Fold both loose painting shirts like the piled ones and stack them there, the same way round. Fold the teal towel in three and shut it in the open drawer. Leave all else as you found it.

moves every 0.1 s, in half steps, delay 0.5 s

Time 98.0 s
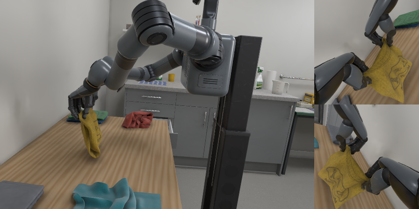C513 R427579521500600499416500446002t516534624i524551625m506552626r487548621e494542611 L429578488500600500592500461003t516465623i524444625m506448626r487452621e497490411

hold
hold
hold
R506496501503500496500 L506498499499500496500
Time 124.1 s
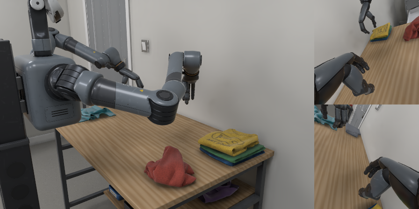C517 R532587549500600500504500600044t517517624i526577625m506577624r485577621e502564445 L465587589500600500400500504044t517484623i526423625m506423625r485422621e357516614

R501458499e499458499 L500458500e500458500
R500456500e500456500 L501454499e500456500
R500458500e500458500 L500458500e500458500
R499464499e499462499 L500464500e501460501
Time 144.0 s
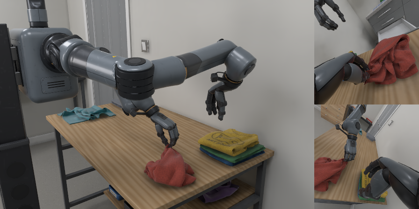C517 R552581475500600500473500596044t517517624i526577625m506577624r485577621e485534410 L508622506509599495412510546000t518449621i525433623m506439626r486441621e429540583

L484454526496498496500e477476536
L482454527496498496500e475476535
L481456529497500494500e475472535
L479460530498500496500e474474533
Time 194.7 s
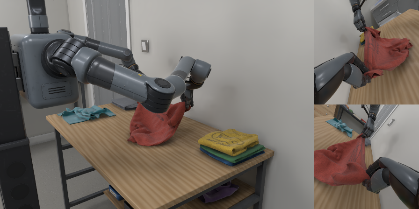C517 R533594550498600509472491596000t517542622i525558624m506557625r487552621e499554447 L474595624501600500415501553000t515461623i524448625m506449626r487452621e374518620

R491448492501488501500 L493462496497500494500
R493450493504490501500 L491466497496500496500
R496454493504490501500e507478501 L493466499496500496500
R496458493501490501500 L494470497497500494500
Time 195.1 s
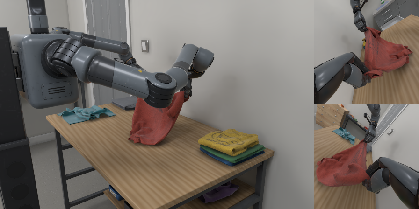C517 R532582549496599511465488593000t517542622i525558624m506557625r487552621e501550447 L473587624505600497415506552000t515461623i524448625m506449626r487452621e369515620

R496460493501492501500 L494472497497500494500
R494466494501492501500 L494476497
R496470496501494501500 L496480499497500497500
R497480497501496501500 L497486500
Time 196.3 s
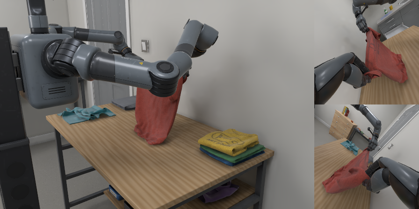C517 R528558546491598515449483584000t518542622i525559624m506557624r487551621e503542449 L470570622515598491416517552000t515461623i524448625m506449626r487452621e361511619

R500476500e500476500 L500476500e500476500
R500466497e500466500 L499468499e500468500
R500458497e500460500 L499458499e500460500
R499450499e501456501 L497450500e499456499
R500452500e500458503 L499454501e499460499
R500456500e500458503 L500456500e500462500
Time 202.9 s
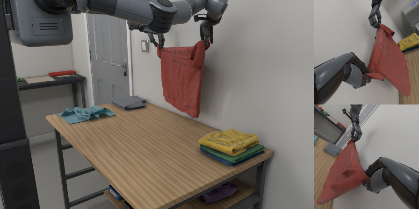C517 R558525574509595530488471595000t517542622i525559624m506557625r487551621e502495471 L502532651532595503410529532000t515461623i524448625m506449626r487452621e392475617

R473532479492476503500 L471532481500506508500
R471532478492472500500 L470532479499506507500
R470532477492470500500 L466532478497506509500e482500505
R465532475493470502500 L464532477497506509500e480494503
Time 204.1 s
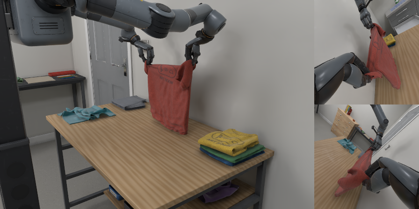C517 R539548561496599514442486580000t518542622i525559624m506557625r487551621e500500471 L483555638515599498411514543000t515461623i524449625m506449626r487452621e381477619

R471526478496472499500 L470526479502506504500
R473526479497474497500 L471526481502506504500
R473526479498474496500 L473524482e493496502
R473526479498474496500e501504493 L473524482501504501500
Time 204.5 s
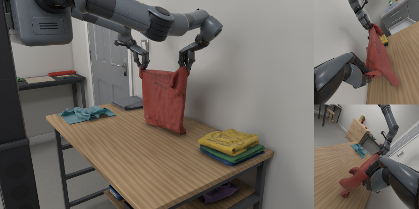C517 R532554556495599509429490569000t518542622i525559624m506556624r487551621e499502470 L476561633510599497412511547000t515460623i524449625m506449626r487452621e377477620

R475524479497476497500i498476489 L474522484503504503500
R477522481497476497500 L474524484503504503500
R477524484499476499500 L476522485503504503500
R478522485499476499500 L477520486501504501500
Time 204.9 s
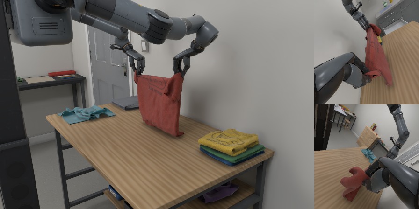C517 R525561550494600504415493552000t518543622i525559625m506556624r487551621e498504470 L469568628506600497414507551000t515460623i524449625m506449626r487452621e374478620

R480520483497478497500 L479518488500504503500
R480520483498480496500 L480518486502504504500
R481518485500482497500 L480518486503504503500
R481518485499482499500 L480518486
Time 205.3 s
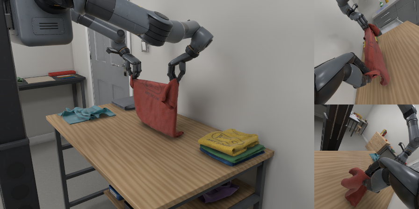C517 R519566546496600502406495535000t517544621i525559625m506556624r487551621e498506468 L463573624504600498416505554000t515460623i524449625m506449626r487452621e372477620

R483516486499482499500 L483516489501502501500
R484516488499482499500 L483514492501504501500
R484516488497484497500 L483514492501504501500
R486514489497486497500 L486514492501502501500
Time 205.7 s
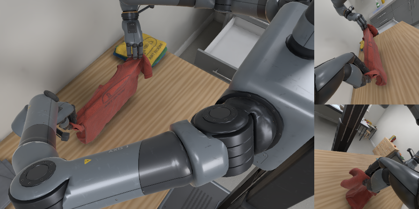C556 R488703438499600497515498401000t517544621i525559625m506556624r487551621e565639447 L433709360501600502475502403000t515460623i524448625m506449626r487452621e463610276

R509506495 L508508494
R504500500500498500500
R501500502
L497500499
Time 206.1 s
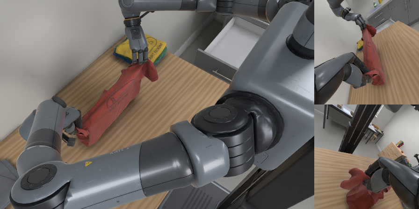C556 R492706436500600498529499404000t517544621i525559625m506556624r487551621e565641446 L437712357500600501472501404000t515460623i524448625m506449626r487452621e463610275

hold
hold
hold
hold
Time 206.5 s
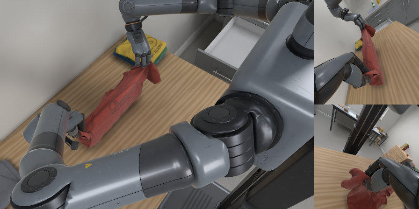C556 R494708434500600500535500406000t517544621i525559625m506556624r487551621e566641446 L440714356500600500471500404000t515460623i524448625m506449626r487452621e464611274

R507506496500496500500 L506506495
R516516492500494500500 L512514489498502501500
R521522489500494500500 L517520485
R524524486503492501500 L519522484500502500500
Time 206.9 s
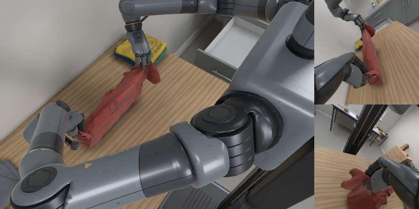C556 R494709434500600500535499406000t517544621i525559625m506556624r487551621e566641446 L439714356500600500472500404000t515460623i524448625m506449626r487452621e464611274

R526526485503490501500 L522524482e501504497
R528528484500490500500 L524526481500502500500
R529532483499490498500 L524528481
R529534483500490500500 L527532478500502500500
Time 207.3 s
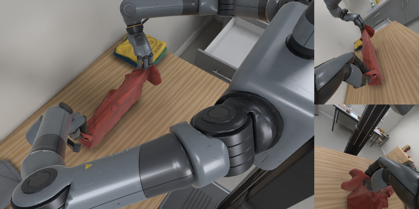C556 R495710433500600499537499407000t517544621i525559625m506556624r487551621e567642446 L441716355500600500471500404000t515460623i524448625m506449626r487452621e464611273

R530536480500488500500 L528534479
R530538480500488500500e513508495 L529534477501502502500
R532542479500488500500 L530536476501504502500
R535542480502488499500 L530538476
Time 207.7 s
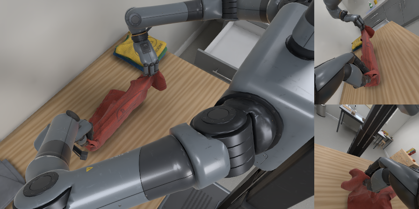C556 R501716430500600500544500410000t517544621i525559625m506556624r487551621e571645446 L446721351500600500470500405000t515460623i524448625m506449626r487452621e464612272

R534544478500488500500 L531540478498502501500
R532542479500488500500 L531540478498502501500
R532544479500490500500 L530540476500504500500
R531546478500490500500 L529540474
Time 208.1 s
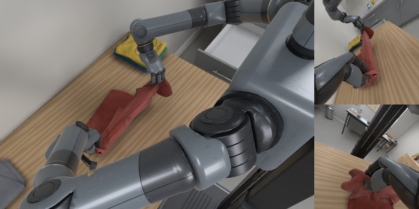C556 R507724425500600500552500414000t517544621i525559625m506556624r487551621e574648445 L452728347500600500468500405000t515460623i524448625m506449626r487452621e466615270

R531546478502492499500 L529540474500504500500
R531544478502492499500 L529540477e506522499
R529544481500492500500 L527540478500504500500e505520502
R529544481500492500500 L525538478e510526497
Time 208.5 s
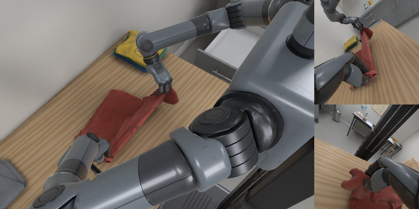C556 R515734420500600500560500420000t517544621i525559625m506556624r487551621e577651443 L460738342500600500466500406000t515460623i524448625m506449626r487452621e467619269

R525542483500494500500 L524538481501502502500
R525540483500494500500 L522538482499504503500
R523538484 L520536481
R521536483 L518534482500504500500
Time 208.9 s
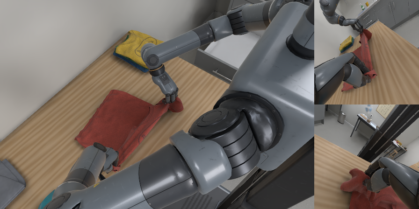C556 R522744415500600500565500424000t517544621i525559625m506556624r487551621e580655441 L467747336500600500463500407000t515460623i524448625m506449626r487452621e469625268

R518534487 L516532483
R516532487 L515530486500502500500
R514530488 L512526487
R512524489 L508522489501502502500
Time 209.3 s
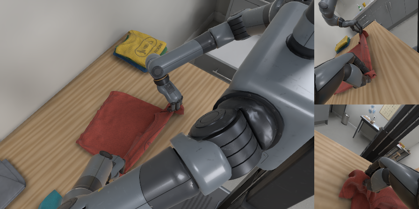C556 R527753411500600499569500428000t517544621i525559625m506556624r487551621e581658438 L473755333500600500461500408000t515460623i524448625m506449626r487452621e471630267

R507514496 L505514493
R503506501
L497500499498500501500
hold
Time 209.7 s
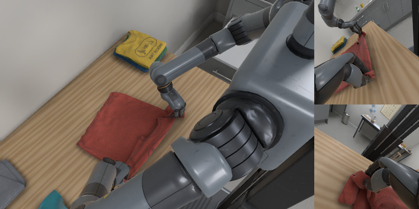C556 R531760408500600500569500428000t517544621i525559625m506556624r487551621e582661435 L477761330500600500459500409000t515460623i524448625m506449626r487452621e475636266

L496500500
hold
hold
hold
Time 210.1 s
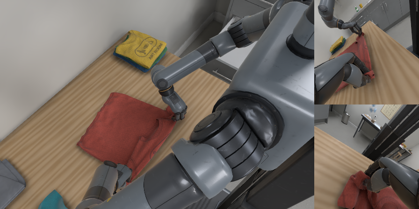C556 R532763407500600500569500428000t517544621i525559625m506556624r487551621e582663433 L478764328500600500458500409000t515460623i524448625m506449626r487452621e477639265

Lt508461478
Rt503522488i499484493m500494496r500505501 Lt506472485i499515492m500508494r499494501
Rt501497499i500501498m500507499r499515501 Lt503497497i501494499m500490499r499486501
Rt500477502i501514500m500517500r498519500 Lt502518500i502480501m500483499r498478501
Rt500473503i502516501m500517501 Lt502524501i502480500m500479499r498478500
Rt499477502i501514501m500514501r499510499 Li502482500m500484499r499487499
Rt499491500i500505500m500505500 Lt500509501i501493500m500492500r499494498
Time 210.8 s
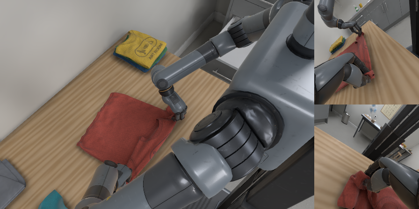C556 R532763407500600500569500428000t517544621i525559625m506556624r487551621e582663433 L478764328500600500458500409000t515460623i524448625m506449626r487452621e476639266

Rt500498500m500501500 Lm500498500r500498499
Ri500499500r500502500 L501500502
Rr500501500 Lm500501500
Rt500501500
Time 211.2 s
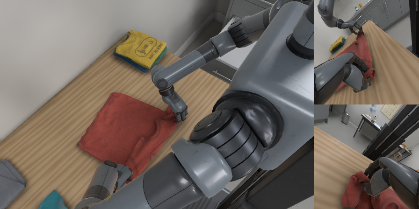C556 R532763407500600500569500428027t517527623i526570625m506571624r485569621e582662433 L478764328500600500458500409025t517473623i525432625m506432625r485431622e476639266

hold
hold
hold
hold
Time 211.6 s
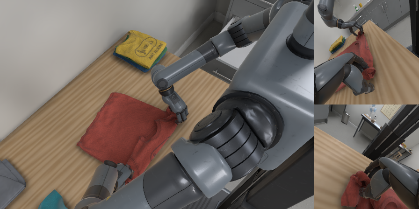C556 R532763407500600500569500428041t517518623i526575625m506575624r485575621e582662433 L478764328500600500458500409041t517482624i526425625m506424625r485425621e476639266

hold
R500496500 L500498500
R500478500500504500500 L500488500
R501458502500510500500 L500476500
R501444502500514500500 L500468500
R504440503500516500500 L500464500e485466496
R502444504500516500500 L500464500e487464496
R500448504500520500500 L497460499e488464495
R497450508500524500500 L497458499e488460495
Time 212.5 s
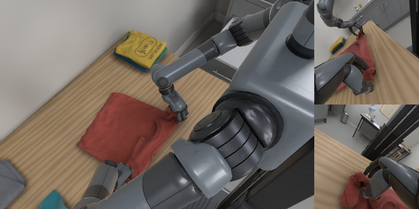C556 R532760407500600500567500426040t517518623i526575625m506575624r485575621e583662434 L478762328500600500458500409041t517482624i526425625m506425625r485425621e476638266

R496452511499526498500 L496458500e492464493
R495454516499528498500 L494456501e494462492
R493456521500530500500 L492454502e494458492
R492458524500530500500 L487454505e495462494
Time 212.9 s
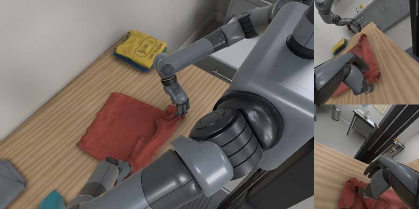C556 R532749408499600500559500420040t517518623i526575625m506575624r485575621e590658440 L478755328499600500458500409041t517482624i526425625m506425625r485425621e473631264

R489458528500530500500 L481454507500498500500e499464489
R487458531500532500500e522474518 L475452508e500466491
R486462534500534500500 L471454510e502470490
R483462538500534500500 L467452514e501470493
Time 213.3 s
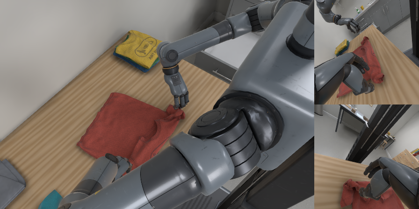C556 R531737411500600500540500408040t517518623i526575625m506575624r485575621e596654444 L476745328499600500459500409041t517482624i526425625m506425625r485425621e471622263

R483462538500534500500 L463452516499498498500e500472496
R484464535500534500500 L464454518e499476498
R483462533500534500500 L463454519500498500500
R481462530501534502500 L465456520
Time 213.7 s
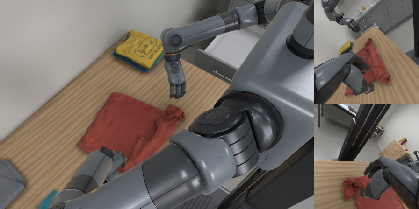C556 R529729416500600500520500402040t517518623i526575625m506575624r485575621e602650447 L473736329499600500460500409041t517482624i526425625m506425625r485425621e470614261

R482462527501534502500 L469458518500498500500
R482466527500532500500 L470458520
R480466528500532500500 L472460521500498500500
R480468526500532500500 L473462522500496500500
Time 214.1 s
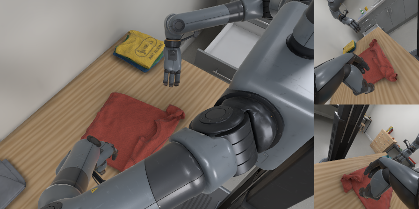C556 R525719425500600500491500400040t517518623i526575625m506575624r485575621e606645450 L464724333500600500461500408041t517482624i526425625m506425625r485425621e470608260

R481470525500530500500 L473462522
R481472525501528502500 L475464522500498500500
R480472523501528502500 L475468522500498500500
R481474521500526500500 L477470521500498500500
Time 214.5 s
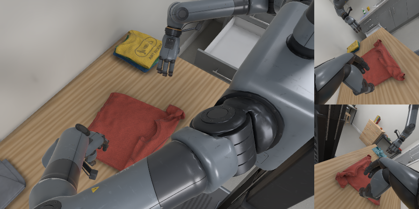C556 R520711432500600500466500406040t517518623i526575625m506575624r485575621e610642451 L457715337500600500462500408041t517482624i526425625m506425625r485425621e471604260

R481478521500524500500 L478472522500498500500e495486512
R481480521500524500500 L480474522500498500500
R483482520500522500500 L481476521500498500500
R486482516500518500500 L485478519500498500500
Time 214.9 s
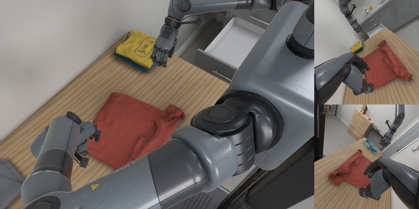C556 R516704437500600500445500416040t517518623i526575625m506575624r485575621e612639452 L451707342500600500464500407041t517482624i526425625m506425625r485425621e470602261

R487484513501516502500 L486480516
R491490509501510502500 L491488509
R497496504500504500500
R500500500 L500500500
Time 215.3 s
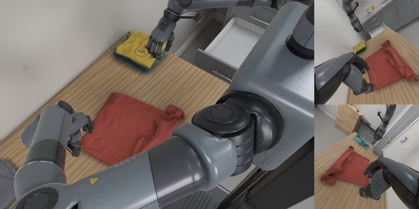C556 R512700442500600500431500428040t517518623i526575625m506575624r485575621e613638453 L446701347500600500465500406041t517482624i526425625m506425625r485425621e469600263

hold
hold
hold
R499508494501506497500t500498500i500502500m500502500r500502500 L505508502498494501500t500501500i500498500m500498500r500498500
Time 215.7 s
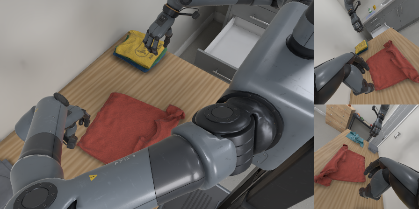C556 R509697444500600500424500435040t517518623i526575625m506575624r485575621e613637453 L444697350500600500466500406041t517482624i526425625m506425625r485425621e468599264

R499516489502512495500 L511516504496488500500
R498520487502514495500 L513520504493488499500
R498522487504516494500 L514520506494488501500
R497522486504516494500 L515522508494486501500
R498524483502518495500 L514524506494484501500
R498526483504518494500 L517526507494482501500
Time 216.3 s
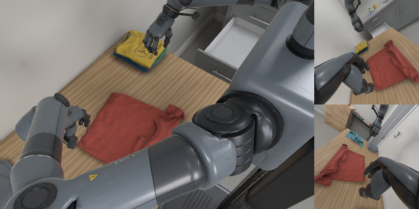C556 R509697444500600500424500435040t517518623i526575625m506575624r485575621e613637453 L444697350500600500467500406041t517482624i526425625m506425625r485425621e468599265

R498528483504520494500 L517528507491482500500
R495528482504520494500 L519528506491482500500
R497530481503520492500 L518530509492482502500e492508515
R499532480504522491500 L521532510491480500500
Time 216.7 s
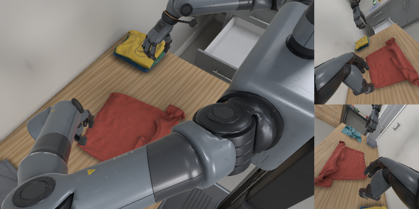C556 R509702442505600501417505444044t517517623i526577625m506577624r485577621e613639452 L447702351500600495476495403043t517483624i526423625m506423625r485423621e467599267

R498534479504524491500 L522534509491480500500
R497536477504524491500 L521536507491478500500
R497534477504524491500 L521534510492476502500
R497536477504526491500 L521534510492478502500
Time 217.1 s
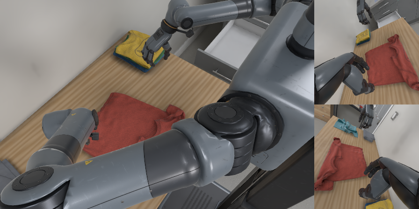C556 R509708437511599502410511458044t517517623i526577625m506577624r485577621e612644450 L451709352501599488490488401043t517483624i526423625m506423625r485423621e465600270

R497538477504526491500 L522536509491478500500
R499538476504526491500 L522538509491476500500
R499540476504526489500 L524540508489476501500
R498542474502528490500 L527542509488476499500
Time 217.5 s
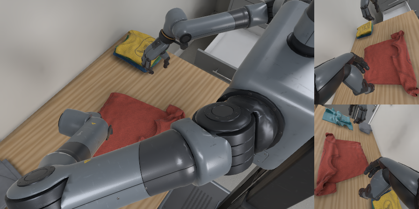C556 R509716433519598502405519475044t517517623i526577625m506577624r485577621e610649446 L456716354504598481505481402043t517483624i526423625m506423625r485423621e464607272

R498542474502528490500 L525542510487476497500
R498542474498528487500 L526542512488476495500e500538531
R497544472495530487500 L526544512488476495500e500536536
R498546470495532487500 L529546512487476493500
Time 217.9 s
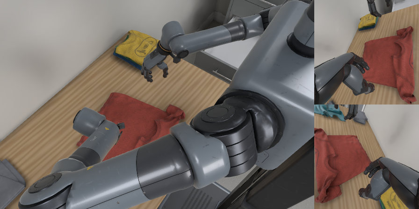C556 R509724427526596500404526495044t517517623i526577625m506577624r485577621e607656440 L460724356508597475522474406043t517483624i526423625m506423625r485423621e465617273

R498544470495532487500 L530546512488476490500
R500544469494530488500 L530544510488476490500
R501544470495530489500 L527544509487476493500
R502544472495530487500 L526544507487476493500
